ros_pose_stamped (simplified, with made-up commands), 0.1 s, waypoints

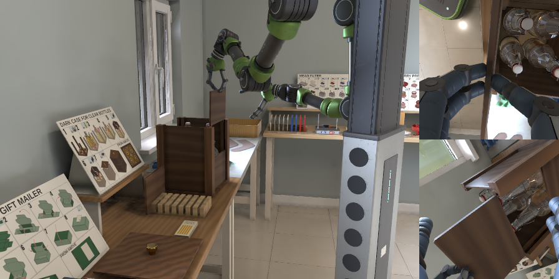R 589 -208 1170, 76 39 -51, -60 13 -79, 126, tips 0 -75 145, 12 74 146, -12 74 146. L 638 -45 1250, -9 -4 -100, 91 40 -9, 1, tips 0 9 144, 12 -10 146, -12 -9 146. Base. Camera -610 1333 1414, 67 -71 -21, -73 -69 -1
right_pose: {position: {x: 0.5889, y: -0.2085, z: 1.1705}, orientation: {x: -0.637, y: 0.591, z: -0.169, w: 0.465}}
right_gripper: {position: 0.1261}
right_thumb: {thumb_x: 0.0000, thumb_y: -0.0749, thumb_z: 0.1452}
right_index: {index_x: 0.0115, index_y: 0.0739, index_z: 0.1465}
right_middle: {middle_x: -0.0115, middle_y: 0.0739, middle_z: 0.1465}
left_pose: {position: {x: 0.6379, y: -0.0447, z: 1.2502}, orientation: {x: -0.549, y: -0.835, z: 0.038, w: 0.026}}
left_gripper: {position: 0.0013}
left_thumb: {thumb_x: 0.0000, thumb_y: 0.0089, thumb_z: 0.1440}
left_index: {index_x: 0.0115, index_y: -0.0095, index_z: 0.1460}
left_middle: {middle_x: -0.0115, middle_y: -0.0094, middle_z: 0.1463}
base: {forward: 0.0000, left: 0.0000, turn_left: 0.000}

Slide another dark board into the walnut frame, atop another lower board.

right_pose: {position: {x: 0.5890, y: -0.2087, z: 1.1706}, orientation: {x: -0.637, y: 0.591, z: -0.169, w: 0.465}}
right_thumb: {thumb_x: 0.0000, thumb_y: -0.0749, thumb_z: 0.1450}
right_index: {index_x: 0.0115, index_y: 0.0741, index_z: 0.1462}
right_middle: {middle_x: -0.0115, middle_y: 0.0741, middle_z: 0.1462}
left_pose: {position: {x: 0.6377, y: -0.0444, z: 1.2431}, orientation: {x: -0.545, y: -0.837, z: 0.037, w: 0.028}}
left_gripper: {position: 0.0000}
left_thumb: {thumb_x: 0.0000, thumb_y: -0.0162, thumb_z: 0.1290}
left_index: {index_x: 0.0115, index_y: 0.0143, index_z: 0.1322}
left_middle: {middle_x: -0.0115, middle_y: 0.0150, middle_z: 0.1329}
base: {forward: -0.0002, left: 0.0007, turn_left: 0.000}
